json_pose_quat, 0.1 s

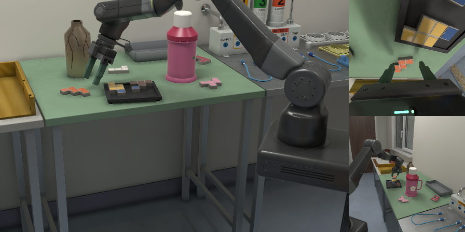R 790 -33 56, 27 37 -89, -80 60 0, 67. Base. Camera -55 1511 680, 30 -87 -40, -94 -34 2
{"arm": {"position": [0.790, -0.033, 0.056], "rotation": [0.208, -0.436, 0.869, 0.107], "gripper": 0.067}, "base": [0.000, 0.000, 0.000]}

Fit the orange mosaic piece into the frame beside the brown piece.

{"arm": {"position": [0.802, -0.025, 0.052], "rotation": [0.212, -0.447, 0.863, 0.108]}}
